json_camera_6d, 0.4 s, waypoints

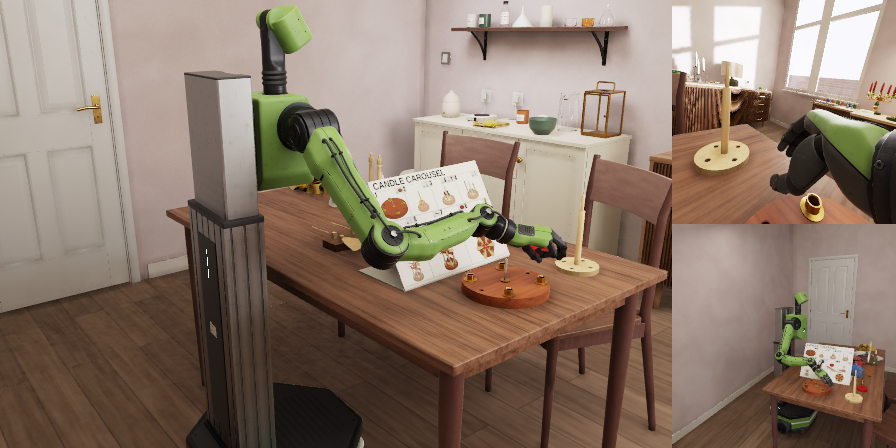R 549 83 1680, 53 67 53, 83 -27 -49, 36, tips 15 22 124, 24 72 125, 6 72 125, -10 40 66. Base. Camera 672, -2 -95 -30
{"arm": {"position": [0.549, 0.083, 1.680], "rotation": [0.183, -0.694, 0.696, 0.831, -0.269, -0.487], "gripper": 0.036, "thumb": [0.015, 0.022, 0.124], "index": [0.024, 0.072, 0.125], "middle": [0.006, 0.072, 0.125], "ring": [-0.010, 0.040, 0.066]}, "base": [0.000, 0.000, 0.000]}

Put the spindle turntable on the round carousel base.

{"arm": {"position": [0.628, 0.067, 1.722], "rotation": [0.411, -0.691, 0.595, 0.802, -0.036, -0.596], "gripper": 0.035, "thumb": [0.015, 0.022, 0.124], "index": [0.024, 0.072, 0.125], "middle": [0.006, 0.072, 0.125], "ring": [-0.010, 0.040, 0.066]}, "base": [0.000, 0.000, 0.000]}
